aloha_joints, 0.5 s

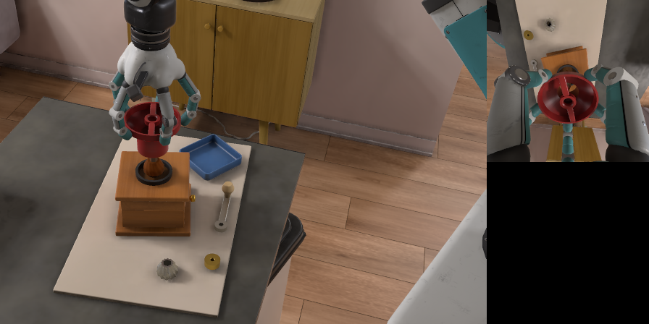R joints -5 40 82 0 58 28, 683 52 226, 0 0 -100, 91 -41 0, 89, tips 0 -54 146, 51 -16 146, 31 43 146, -31 42 146, -50 -16 146. Torso joints 863. Camera 68 660 868, 43 -63 -65, -78 -62 7
[-0.079, 0.694, 1.424, 0.005, 1.019, 0.494, 0.56, 0.000, -0.054, 0.146, 0.051, -0.016, 0.146, 0.031, 0.043, 0.146, -0.031, 0.042, 0.146, -0.050, -0.016, 0.146, 0.863]

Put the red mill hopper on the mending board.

[-0.126, 0.639, 1.380, 0.005, 1.120, 0.541, 0.47, 0.000, -0.037, 0.143, 0.028, -0.009, 0.141, 0.017, 0.023, 0.141, -0.018, 0.023, 0.141, -0.028, -0.009, 0.141, 0.863]
